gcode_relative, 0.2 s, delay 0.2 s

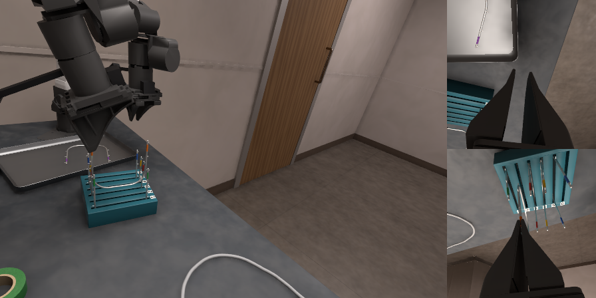R 318 -46 1005, 31 21 -93, -57 82 -1, 1. L 292 227 966, 7 -3 -100, 73 69 3, 16. Camera 536 -435 1231, 2 91 -42, 98 7 20

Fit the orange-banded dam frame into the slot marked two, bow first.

T1 G91 G1 X-0.1 Y-0.1 Z-4.0 A0.0 B0.0 C0.0 S0.0
T2 G91 G1 X0.4 Y0.1 Z0.3 A0.0 B0.0 C0.0 S15.2
